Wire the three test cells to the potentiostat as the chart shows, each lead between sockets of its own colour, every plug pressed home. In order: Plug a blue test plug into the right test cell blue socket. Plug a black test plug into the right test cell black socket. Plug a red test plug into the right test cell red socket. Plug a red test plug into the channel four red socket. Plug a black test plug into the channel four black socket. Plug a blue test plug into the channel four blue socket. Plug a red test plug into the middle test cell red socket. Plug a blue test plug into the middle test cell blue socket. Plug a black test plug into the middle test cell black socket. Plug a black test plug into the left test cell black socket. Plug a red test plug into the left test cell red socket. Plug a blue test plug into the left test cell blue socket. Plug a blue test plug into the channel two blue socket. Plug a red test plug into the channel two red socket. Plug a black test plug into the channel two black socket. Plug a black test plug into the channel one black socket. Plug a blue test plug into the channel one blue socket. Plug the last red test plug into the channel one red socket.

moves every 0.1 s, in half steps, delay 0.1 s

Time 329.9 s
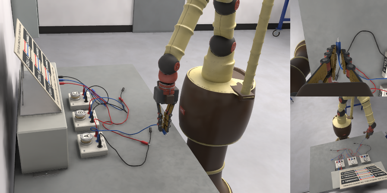C529 R532689540502600493403500475012e575544599

R395448528502554501500
R390466531502554501500
R388472532501554502500
R387474534501552502500
R387472534501552502500
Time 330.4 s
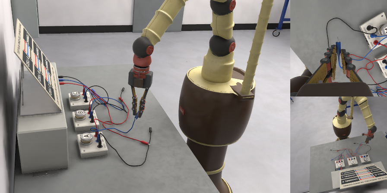C529 R503678547499600494403501525012e566543606

R387476536501552502500
R387480536499552504500
R390492541499552504500
R392504548499552502500
R399522554499550502500
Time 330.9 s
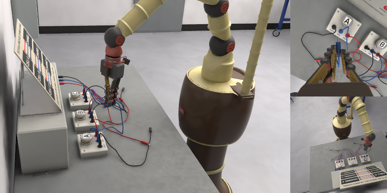C529 R473675557496600495426500567012e553548608

R406538558499550504500
R414552560499546504500
R418556557499542504500
R423552539501534504500
R430538521501526504500
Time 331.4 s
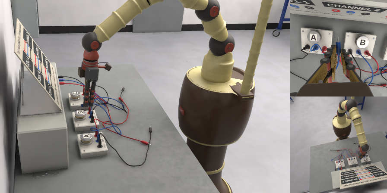C529 R448687572494600497461500592012e536560611

R443522503499514502500
R460510495499504502500
R481502495
R496496499
hold
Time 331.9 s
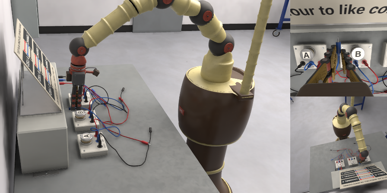C529 R436692572492600498469500595012e527571610

hold
hold
hold
R499498502500502500500
R496498501
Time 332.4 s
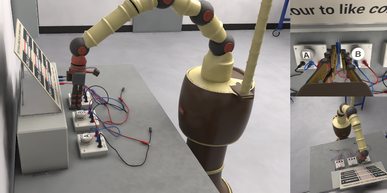C529 R436692572492600498469500595012e527571610

R492498500
R490498499
R492496500
R494498500
R492496500
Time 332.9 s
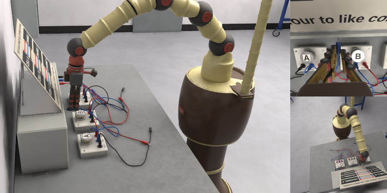C529 R434692571492600498470499595012e525573609

R492496500
R492494500
R488496499
R488498499
R486496498
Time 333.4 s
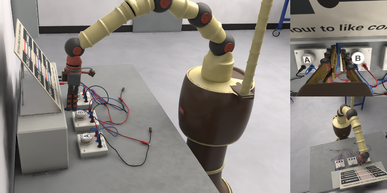C529 R432692570492600498470500595012e524575609

R488494499
R486492498
R482492497
R480494497
R482494497
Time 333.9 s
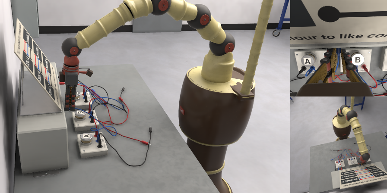C529 R430692570494600499470500595012e522578608

R478494496
R499498502500500500500
R501496502499500504500
hold
hold
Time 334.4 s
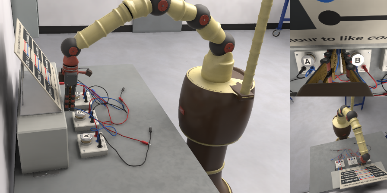C529 R430692570494600499469499595012e522578608

hold
hold
R501492502497502503500
hold
R503492505
R505492505499500502500
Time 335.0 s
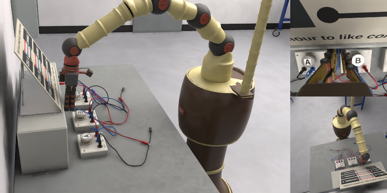C529 R430692570493600498470500595012e523577609

hold
hold
R503494503
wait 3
R503496503500500500511
hold
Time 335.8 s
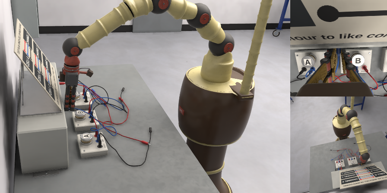C529 R430692570492600498470500595012e523576609

hold
hold
hold
hold
hold
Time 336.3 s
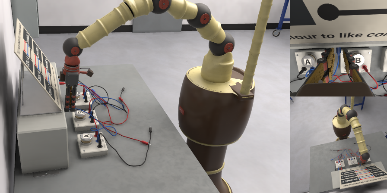C529 R430692570492600498470500595023e523576609

hold
hold
hold
R503496505
hold
R503494503
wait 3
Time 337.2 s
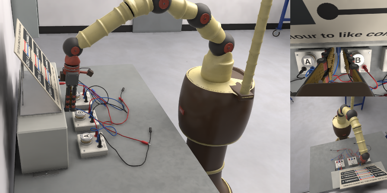C529 R430692570492600498470500595023e523576609

R507474506500500500507
R517450507500498500500
R534432505500486500500
R553434504502470499500
R575446499502452499500
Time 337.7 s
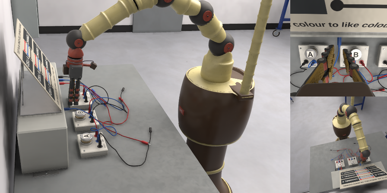C529 R435682570492600497463500593023e528569610

R593466492503440497500
R605488489503434497500
R605502487503430497500
R605510489502428494500
R603508488502428494500
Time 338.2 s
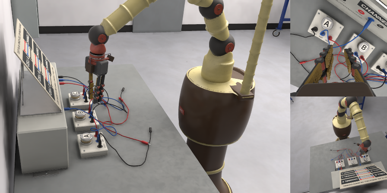C529 R461677567495600496418498557030e543554612

R604508489501428496500
R607510487501428496500
R607512487499428496500
R603518486499426496500
R598530489499426496500
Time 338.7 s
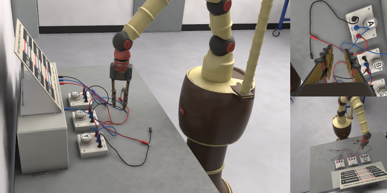C529 R489681563500600496400500492030e556546611

R592544489499426498500
R579560492497428497500
R566576495497430495500
R551588495497436497500
R538592496495442497500
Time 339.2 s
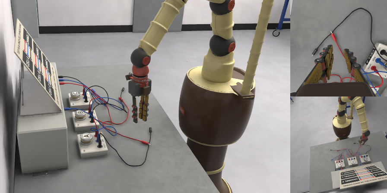C529 R510697560506600496427502431030e560548606

R527584501495452497500
R516570502496466499500
R508552502498482501500
R504536501
R501518502
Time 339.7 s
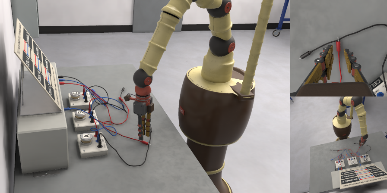C529 R515718559508600496453501412030e553559598

R501502502498500499500
hold
hold
hold
R501500504
R498504506501500502500
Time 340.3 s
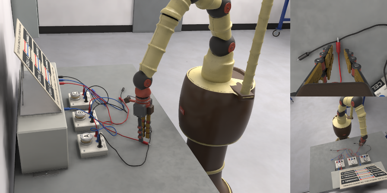C529 R515719559508600496453500412030e552561598

R498506506
R501506504
R501508502
R501508502
R501508502
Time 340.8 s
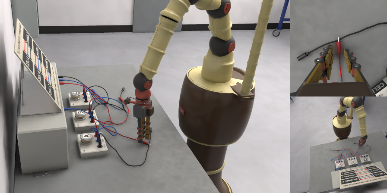C529 R515722560507600496453500412030e551563597

R501506502
R501506502
R500506500
R500504500
R501496502
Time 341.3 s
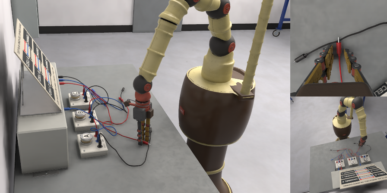C529 R515724560507600497453500412030e550564596

hold
hold
hold
hold
hold
R499496502500500500470
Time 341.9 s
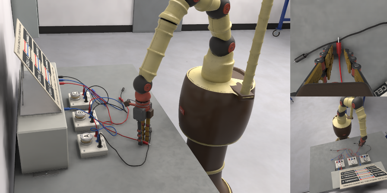C529 R515724560507600496453500412030e551564596

hold
hold
hold
hold
hold
